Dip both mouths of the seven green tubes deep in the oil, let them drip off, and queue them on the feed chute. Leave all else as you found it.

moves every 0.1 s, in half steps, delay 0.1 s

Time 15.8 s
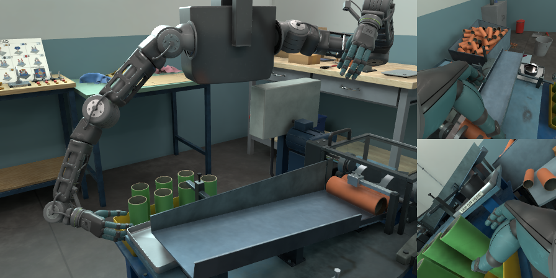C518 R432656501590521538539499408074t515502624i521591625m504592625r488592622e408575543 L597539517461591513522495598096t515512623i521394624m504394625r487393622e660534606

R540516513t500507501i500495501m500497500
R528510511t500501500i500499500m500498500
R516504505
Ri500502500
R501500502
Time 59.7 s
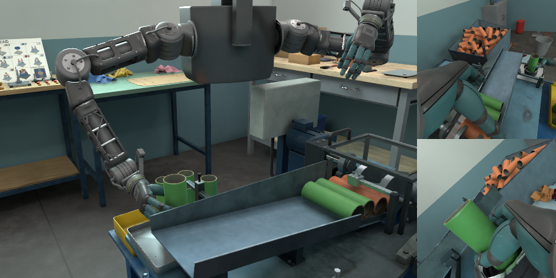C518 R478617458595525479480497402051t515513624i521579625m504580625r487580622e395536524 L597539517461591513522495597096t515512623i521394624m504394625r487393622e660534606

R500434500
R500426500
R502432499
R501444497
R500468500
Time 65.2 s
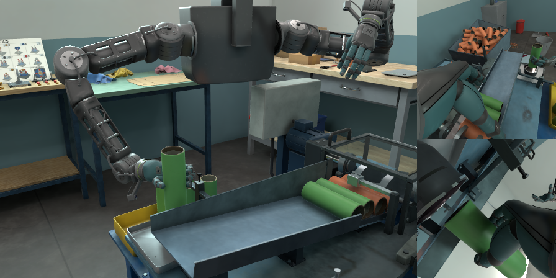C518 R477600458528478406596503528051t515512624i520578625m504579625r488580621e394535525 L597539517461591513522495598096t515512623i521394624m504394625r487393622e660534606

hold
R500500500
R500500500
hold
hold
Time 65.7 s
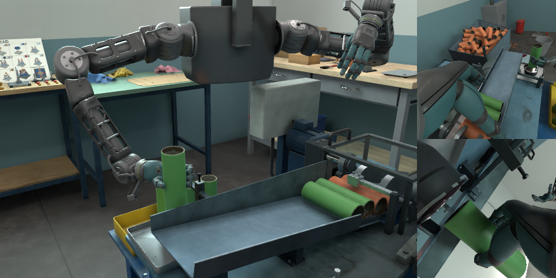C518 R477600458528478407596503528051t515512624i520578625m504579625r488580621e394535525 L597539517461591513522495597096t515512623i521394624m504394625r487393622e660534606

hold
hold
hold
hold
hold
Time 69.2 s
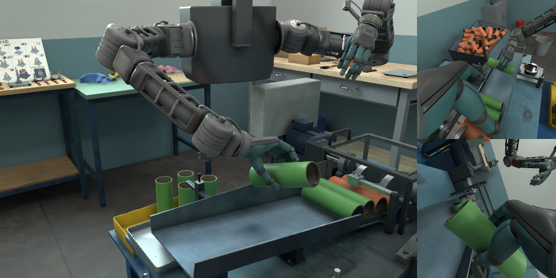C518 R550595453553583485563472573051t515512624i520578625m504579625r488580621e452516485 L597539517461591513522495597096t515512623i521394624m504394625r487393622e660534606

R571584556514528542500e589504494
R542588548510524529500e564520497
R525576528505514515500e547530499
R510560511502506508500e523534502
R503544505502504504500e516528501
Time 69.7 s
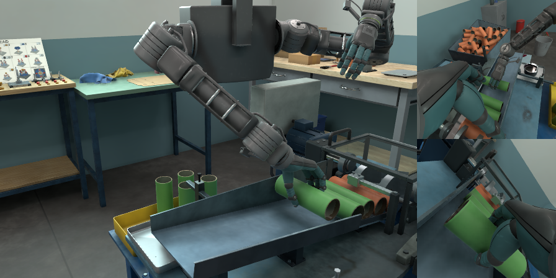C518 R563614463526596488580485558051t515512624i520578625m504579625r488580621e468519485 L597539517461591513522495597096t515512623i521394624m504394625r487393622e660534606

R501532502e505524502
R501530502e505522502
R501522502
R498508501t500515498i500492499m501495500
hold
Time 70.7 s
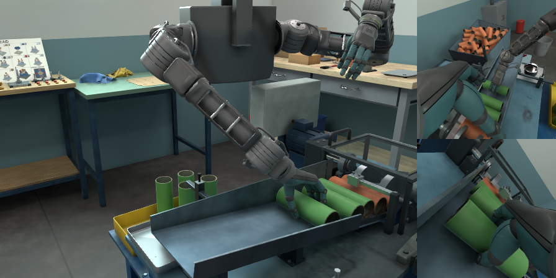C518 R564622464524596488582486556051t514513624i520579625m504580626r488581621e470525485 L597539517461591513522495598096t515512623i521394624m504394625r487393622e660534606

R495470503501500497500t500489500i500511500m500510500r500511500
R489440505504502494500t501483500i500517500m500516500r500515500
R475412517511506481500t501488500i500513500m500512500
R455402531518512469500t501494500i501506500m500506500r500506500
R431408550528516457500
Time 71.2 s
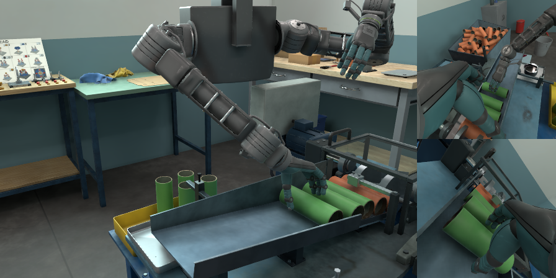C518 R561608466533594492581476553085t515496624i520596625m504596625r488597621e455518485 L597539517461591513522495598096t515512623i521394624m504394625r487393622e660534606

R415422563538520450500t500501500
R402442569547524447500
R393460569553526449500
R385482569556524456500
R381498566561522465500
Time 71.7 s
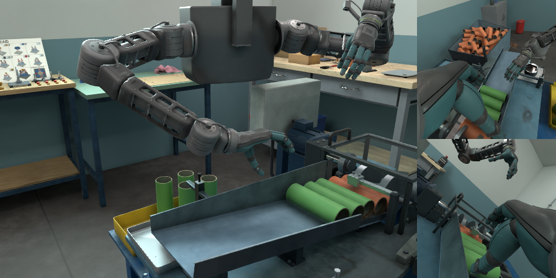C518 R538591482569572512569430519084t515497624i521596626m504596625r488597621e414533503 L597539517461591513522495598096t515512623i521394624m504394625r487393622e660534606

R382512563561518474500
R381522562557514480500
R381530557554510487500
R380534555549508491500
R381538553545506496500
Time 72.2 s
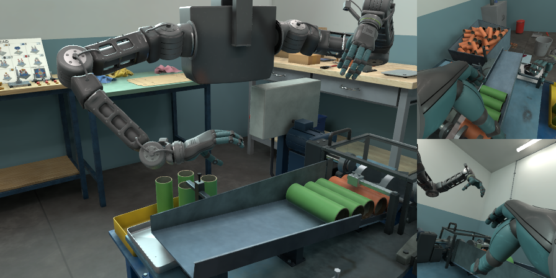C518 R510594497582548530555420476084t515497624i521596626m504596625r488597621e399534519 L597539517461591513522495598096t515512623i521394624m504394625r487393622e660534606

R383540552541502497500
R385542551538500499500
R385546548535500503500
R386552550534502505500
R389556551535502507500
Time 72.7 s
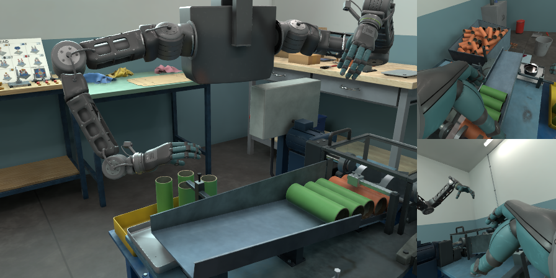C518 R480604511584534542553433447084t515497624i521596626m504596625r488597621e391531530 L597539517461591513522495598096t515512623i521394624m504394625r487393622e660534606

R395564550535502507500
R403574548536502509500
R415586549538504513500
R428596549539506516500
R445606547540508518500e523574497
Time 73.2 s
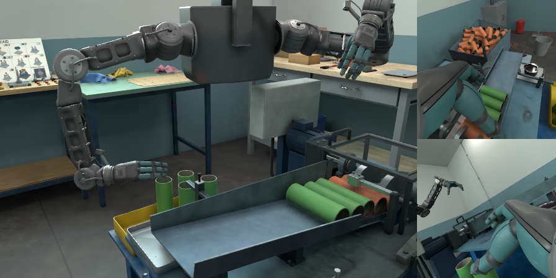C518 R453622524584525548554458428084t515497624i521596626m504596625r488597621e392537530 L597539517461591513522495598096t515512623i521394624m504394625r487393622e660534606

R461608544540510518500
R479596535535510516500
R492576524527508513500
R499560516520506513500
R500548513514506511500
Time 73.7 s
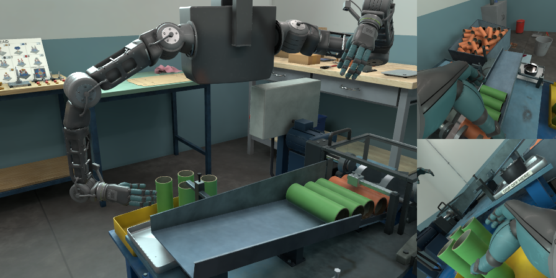C518 R444648534585520549551493414084t515497624i521596626m504596625r488597621e400557530 L597539517461591513522495597096t515512623i521394624m504394625r487393622e660534606

R502528508508504507500
hold
R499500498500500500500
hold
hold
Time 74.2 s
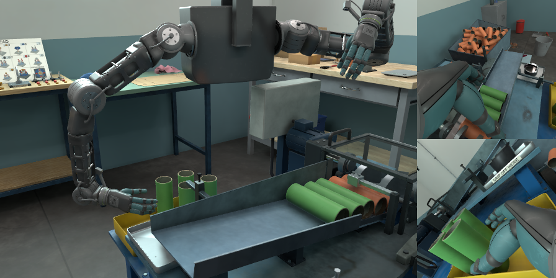C518 R444653535585521548549499413084t515497624i521596626m504596625r488597621e401560531 L597539517461591513522495597096t515512623i521394624m504394625r487393622e660534606

hold
hold
hold
R502498499
hold
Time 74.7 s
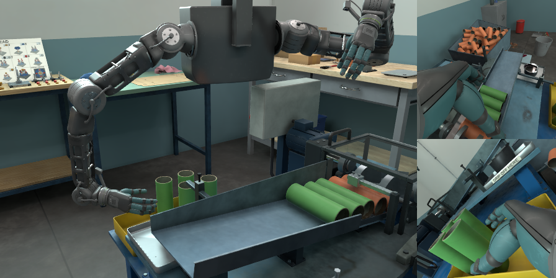C518 R444653535585521548549499413084t515497624i521596626m504596625r488597621e401560531 L597539517461591513522495598096t515512623i521394624m504394625r487393622e660534606

hold
hold
R521514505t500505500i500496500m500495500r500494500
R541526511501500502500
R556530519t500505500i500496500m500495500r500494500
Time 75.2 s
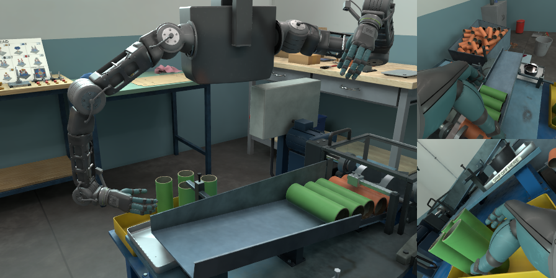C518 R447655536585521548549500413079t515500624i521594626m504594625r488594621e402562531 L597539517461591513522495598096t515512623i521394624m504394625r487393622e660534606

R553524521t500501500i500499500m500499500
R541516520t500505500i500498500m500498500e513516496
R530510514t500502500i500497500
R517504507t500505500m500498500
Rt500499500m500499500
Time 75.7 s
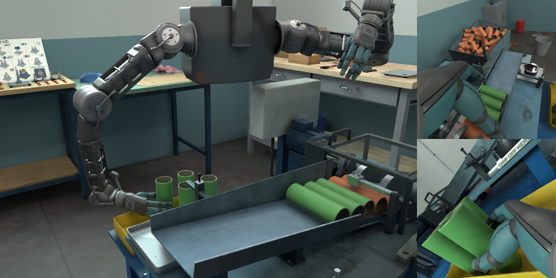C518 R458660540585521548549500413070t515505624i521590626m504590625r488590621e405565530 L597539517461591513522495597096t515512623i521394624m504394625r487393622e660534606

Rt500499500
hold
Rt500506500i500495500m500494500r500494500
Rt500512500i500489500m500488500r500488500
Ri500489500m500488500r500488500
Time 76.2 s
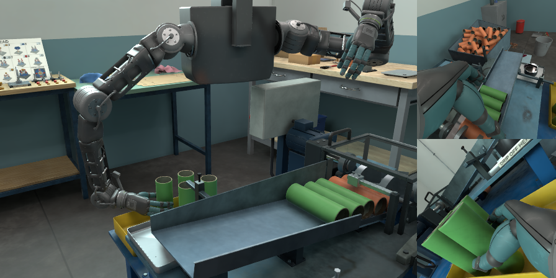C518 R458660541585521548549500413064t515507625i521586626m504586625r488587621e405565530 L597539517461591513522495597096t515512623i521394624m504394625r487393622e660534606

Rt500502500i500499500m500499500r500495500
Rt500508500i500500499m500501500r500499500
Rt500514499i500498500m500500499
R500496500t500515498i500495499m500498499
R500472500t500515498i500491500m500494499
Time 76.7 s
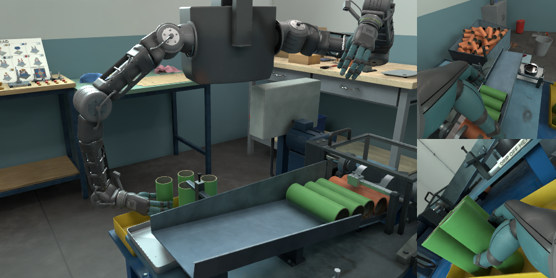C518 R458660541585521548549500413055t516513625i521582625m504583625r487582622e405565530 L597539517461591513522495597096t515512623i521394624m504394625r487393622e660534606

R499444498i500490499m500493499
R494410492500504500500
R489390483497508499500t499514498
R479388463493514499500
R471400443490522498500
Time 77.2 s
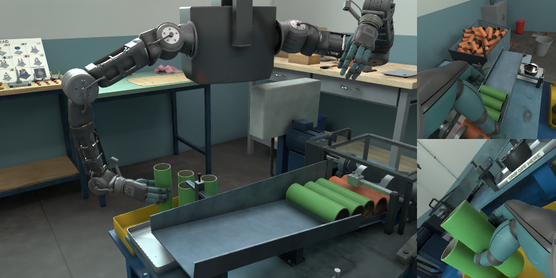C518 R457643539586522546547500412053t516513624i521581625m504582625r487582622e395548531 L597539517461591513522495598096t515512623i521394624m504394625r487393622e660534606

R463416422487530497500
R463430407485536496500
R468440400486538498500
R477442395488538499500
R493440396494536501500
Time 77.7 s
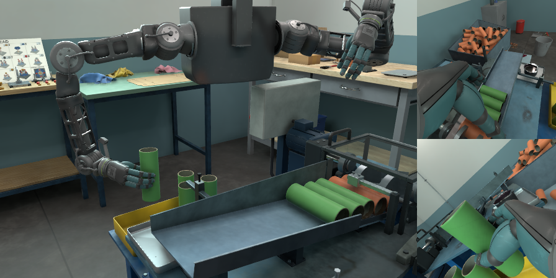C518 R449621517595525519522489403053t515513624i521581625m504582625r487582622e387528537 L597539517461591513522495598096t515512623i521394624m504394625r487393622e660534606

R512436398498532501500
R534434403504528500500
R549436406509524500500e492464529
R561442407511520499500e494478523
R568452408511518499500
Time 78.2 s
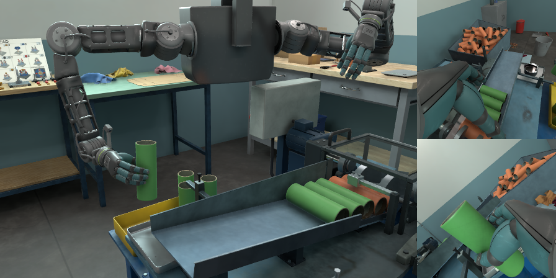C518 R453605491596526493496490401053t515513624i521581625m504582625r487582622e385516544 L597539517461591513522495598096t515512623i521394624m504394625r487393622e660534606

R573468405512516496500
R572480406509514496500
R562492418506510495500
R545502433502508495500t501515498i499493499r500497500
R532506448500506496500
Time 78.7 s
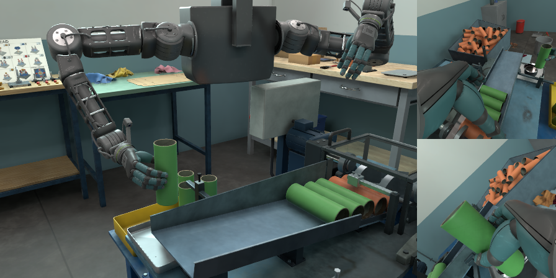C518 R471597467596523484484499401053t515513624i521581625m504582625r487582622e386521539 L597539517461591513522495597096t515512623i521394624m504394625r487393622e660534606

R524508459501506497500
R514504475
hold
hold
hold
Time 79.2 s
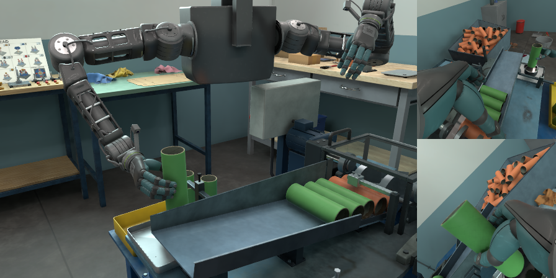C518 R477598458596521480480500402053t515513624i521581625m504582625r487582622e389527533 L597539517461591513522495597096t515512623i521394624m504394625r487393622e660534606

hold
R502522504498500501500
R501544506497500504500
R501560506
R500562504
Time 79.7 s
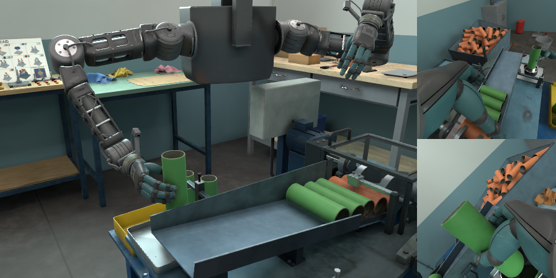C518 R477602459596522480480499402053t515513624i521581625m504582625r487582622e390529531 L597539517461591513522495598096t515512623i521394624m504394625r487393622e660534606

R500556500
R500546500
R500536500
R498530501
R500520500
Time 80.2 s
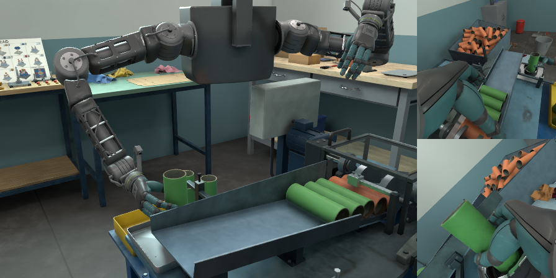C518 R477615459595522480480499402053t515513624i521581625m504582625r487582622e394537526 L597539517461591513522495597096t515512623i521394624m504394625r487393622e660534606

R500502500
R500476500
R499452498
R499434498t499514499i500492500
R499428498
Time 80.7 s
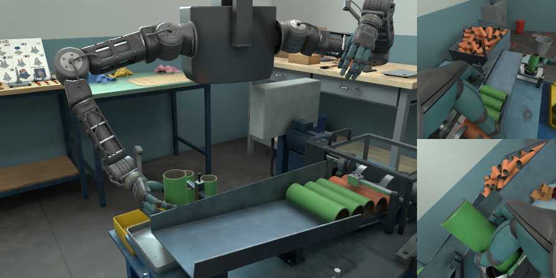C518 R477613459595522480480499402053t515513624i521581625m504582625r487582622e393535527 L597539517461591513522495597096t515512623i521394624m504394625r487393622e660534606

R500432500
R500444500
R500466500
hold
hold
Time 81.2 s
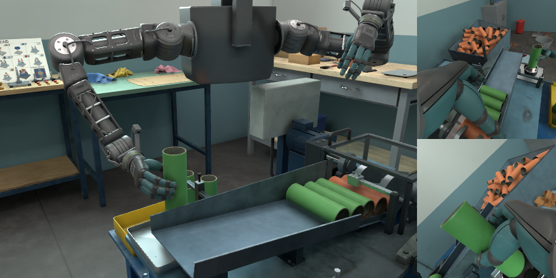C518 R477598459595522480480499402053t514512625i521580625m504581625r487582622e389526533 L597539517461591513522495598096t515512623i521394624m504394625r487393622e660534606

hold
hold
hold
hold
R502500499496500502500
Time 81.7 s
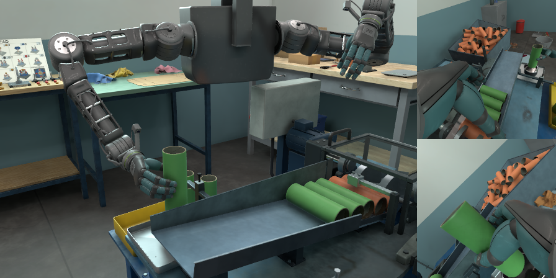C518 R477598459595522480480499402053t514512625i521580625m504581625r487582622e389526533 L597539517461591513522495598096t515512623i521394624m504394625r487393622e660534606

R502498499484498517500
R503498501469498536500
R504496503450496556500
R504496504436494570500
R505496506427492577500
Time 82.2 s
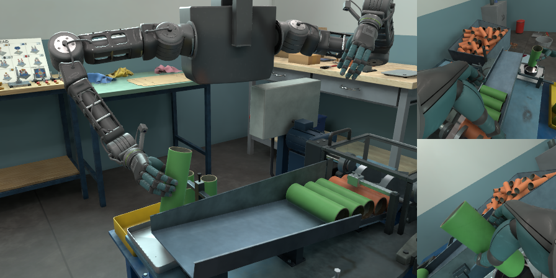C518 R477598459589539475485474405053t514512625i521580625m504581625r487582622e389526534 L597539517461591513522495597096t515512623i521394624m504394625r487393622e660534606

R506500508423492579500
R508502507421492580500t501515498
R508504507421494580500
R505504506420494578500
R504506504419492576500
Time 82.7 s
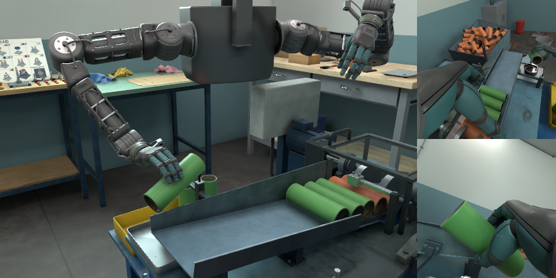C518 R477599460553562442529423443053t515512624i521580625m504581625r487581622e389526534 L597539517461591513522495597096t515512623i521394624m504394625r487393622e660534606

R503508505417492575500
R502508504416492573500
R502510504416492573500e513522480
R501510502417492571500e513518480
R499508498416492569500
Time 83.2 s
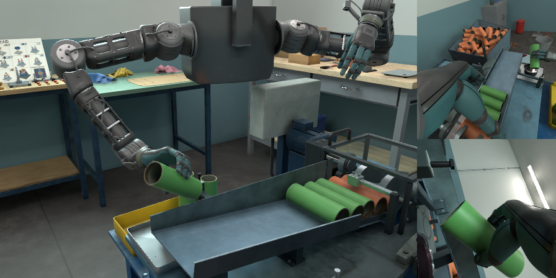C518 R477600460525529408580440502053t515513624i521580625m504581625r487581622e391532530 L597539517461591513522495597096t515512623i521394624m504394625r487393622e660534606

R497510499420494564500
R497508499436496550500
R499504498453496537500
R499502498475498521500
R499500498
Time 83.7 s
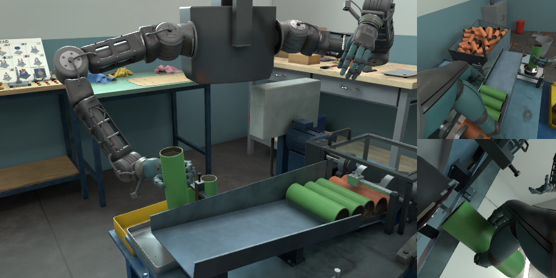C518 R477600459527481406596497528053t515513624i521581625m504581625r487581622e393536527 L597539517461591513522495597096t515512623i521394624m504394625r487393622e660534606

R499500498500500500500
hold
Rt499515498r501497499
R500502500
R501522502
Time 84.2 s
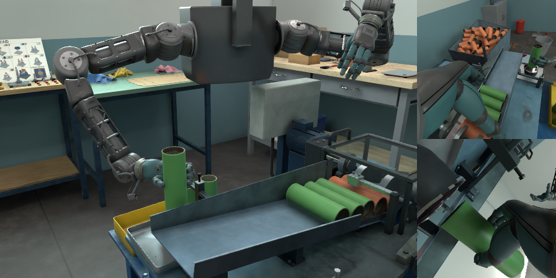C518 R476600459528478406596501528053t515513624i521580625m504581625r488581621e394536527 L597539517461591513522495597096t515512623i521394624m504394625r487393622e660534606

R501544502503500501500
R501558502
R500560500
R500554500
R500544500
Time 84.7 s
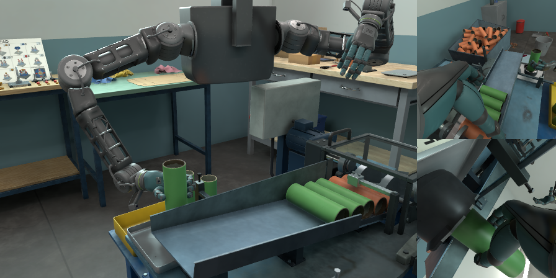C518 R477611459528479406596501528053t515513624i521580625m504581625r488581621e397542524 L597539517461591513522495598096t515512623i521394624m504394625r487393622e660534606

R500536500e521522483
R498530501e519518484
R500518500e510512493
R500504500
R500476500
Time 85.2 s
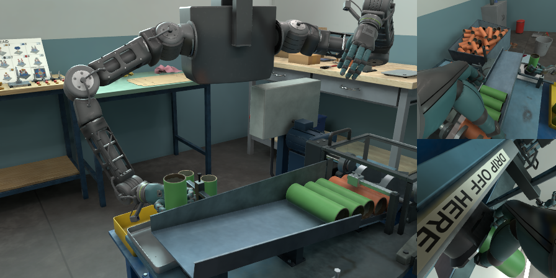C518 R477620459528479406596501528053t515513624i521580625m504581625r488581621e402548521 L597539517461591513522495597096t515512623i521394624m504394625r487393622e660534606

R499450498
R499432498
R500428500
R500432500
R500444500
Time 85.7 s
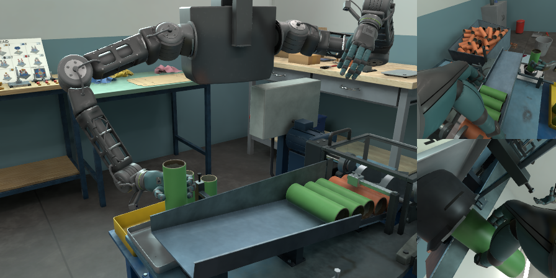C518 R477606459528480406596501528053t515513624i521580625m504581625r488581621e395538526 L597539517461591513522495597096t515512623i521394624m504394625r487393622e660534606

R500466500
hold
hold
hold
hold
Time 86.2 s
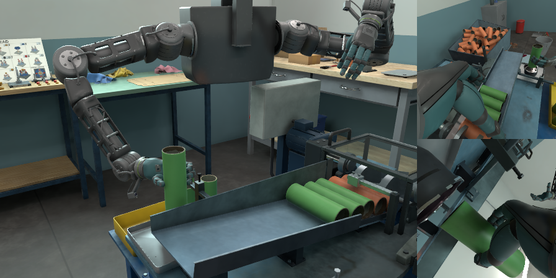C518 R477600459528479406596501528053t515513624i521580625m504581625r488581621e393535527 L597539517461591513522495598096t515512623i521394624m504394625r487393622e660534606

hold
hold
hold
hold
hold
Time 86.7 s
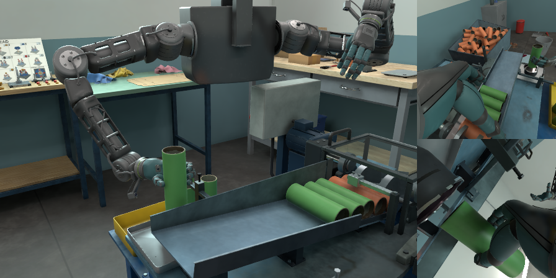C518 R477600459528479406596501528053t515513624i521580625m504581625r488581621e393535527 L597539517461591513522495597096t515512623i521394624m504394625r487393622e660534606

hold
hold
Rt498515498i500493499m501495500r500498500
hold
hold
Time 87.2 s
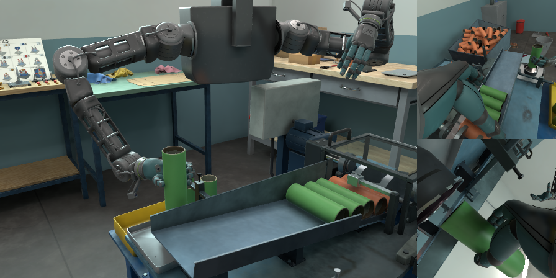C518 R477600459528479406596501528053t515513624i521580625m504581625r488581621e393535527 L597539517461591513522495597096t515512623i521394624m504394625r487393622e660534606

hold
hold
hold
hold
hold
